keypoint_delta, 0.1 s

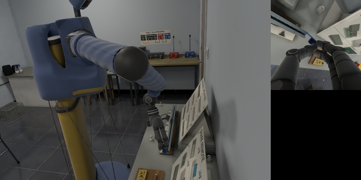R 77 691 885, 16 90 -40, 20 -43 -88, 0, tips 0 -6 174, 15 8 178, -15 2 175. Base. Camera 798, -4 37 93, 99 10 0

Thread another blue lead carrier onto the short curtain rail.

R507513500502492481510489486t500521488i500479489m500486492
